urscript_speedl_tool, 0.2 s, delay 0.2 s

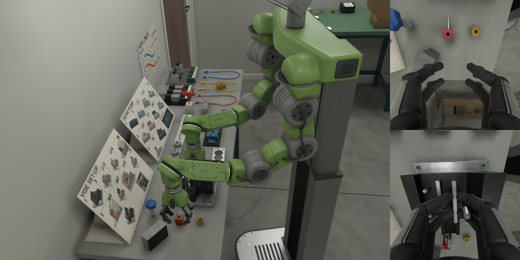R -74 1106 1193, 0 100 0, 99 0 -17, 3, tips 18 -10 146, 18 9 146, -18 10 146, -18 -9 147. L -142 1063 902, 0 100 0, 99 0 -16, 43, tips 18 30 147, 18 -30 147, -18 -30 147, -18 30 147. Base. Camera 1196, -4 59 81, 100 7 0

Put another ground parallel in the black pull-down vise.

speedl(in_tool([-0.001, 0.000, 0.008, 0.00, 0.00, 0.00]), a=5) # right
rq_move(255) # right
set_thumb([0.000, 0.000, 0.000]) # right
set_index([0.000, 0.000, 0.000]) # right
set_middle([0.000, 0.006, 0.002]) # right
set_ring([0.000, -0.006, 0.003]) # right
speedl(in_tool([0.000, 0.000, 0.000, 0.00, 0.00, 0.00]), a=5) # left
rq_move(167) # left
set_thumb([0.000, 0.000, 0.000]) # left
set_index([0.000, 0.000, 0.000]) # left
set_middle([0.000, 0.000, 0.000]) # left
set_ring([0.000, 0.000, 0.000]) # left
set_base([0.000, 0.000, 0.00])
